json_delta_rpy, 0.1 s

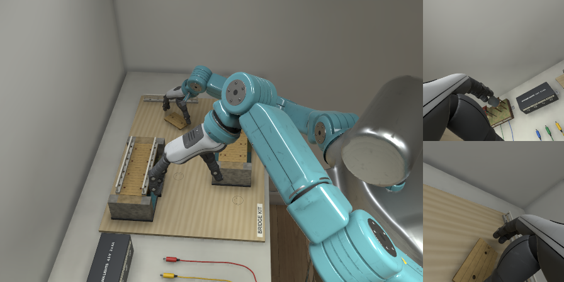R 423 -732 899, 0 0 -100, 60 -80 0, 96, tips 15 -11 123, 21 104 124, 4 104 125. L 469 -63 1292, 0 0 -100, -100 0 0, 96, tips 15 12 123, 21 -106 124, 4 -106 125. Base. Camera 526 483 1909, -13 -71 -69, -98 19 0

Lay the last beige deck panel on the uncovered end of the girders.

{"right": {"position": {"x": -0.2, "y": 0.0, "z": -5.6}}}
